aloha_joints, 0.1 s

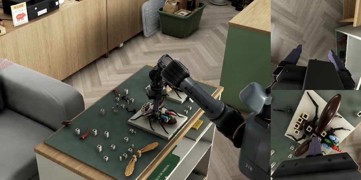R joints 139 25 82 107 59 36 55, 116 -684 946, 0 1 -100, -93 35 1, 0. L joints 22 -10 -37 90 13 -114 26, 462 -39 705, 0 0 -100, 0 -100 0, 94. Torso joints 251. Base. Camera 1135 634 2110, -47 -70 -54, -84 55 2
[0.386, -0.181, -0.643, 1.568, 0.229, -1.994, 0.450, 1.00, 2.426, 0.442, 1.433, 1.868, 1.031, 0.636, 0.961, 0.00, 0.251, 0.000, 0.000, 0.000]

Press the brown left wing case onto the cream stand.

[0.390, -0.182, -0.643, 1.571, 0.229, -1.999, 0.450, 1.00, 2.429, 0.433, 1.429, 1.869, 1.031, 0.635, 0.972, 0.00, 0.250, 0.000, 0.000, 0.000]
